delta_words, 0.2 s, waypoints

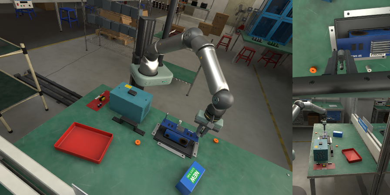R 366 535 430, 0 100 0, -90 0 43, 15. Base. Camera 662, 11 63 77, 98 -17 0

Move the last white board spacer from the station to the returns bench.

R up 11 close 15
